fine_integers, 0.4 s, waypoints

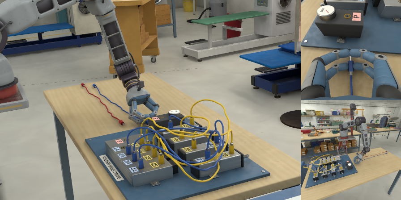R 720 9 8, 8 -73 -68, -99 -11 1, 0, tips 18 -9 130, 18 4 130, -18 13 130, -18 -14 130. Base. Camera 151 -1615 661, 32 89 -31, 93 -36 -7
71954,921,802,18453,-16394,7992,0,1842,-876,12998,1842,446,12998,-1842,1282,13024,-1842,-1402,13003,0,0,0

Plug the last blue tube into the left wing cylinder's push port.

71954,920,903,18450,-16400,7994,3216,1842,-2436,13092,1842,2436,13072,-1842,2268,13064,-1842,-2419,13087,0,9,1
